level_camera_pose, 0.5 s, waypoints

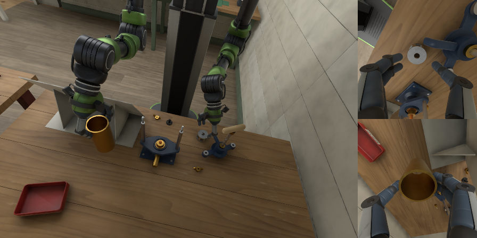R -199 493 325, 0 100 0, 39 0 92, 61, tips 0 -40 145, 12 38 146, -12 39 147. L 224 656 461, 0 100 0, 39 0 -92, 60, tips 0 39 145, 12 -38 146, -12 -38 147. Base. Camera 742, 11 79 61, 99 -14 0
R450623331500600500539500592061t500500500i500500500m500500500 L556664365500600500539500408060t500500500i500500500m500500500 B500500500

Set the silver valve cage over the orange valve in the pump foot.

R450623331500600500539500592046t500527494i500477496m500477495 L556675365500600500539500408060i500501500
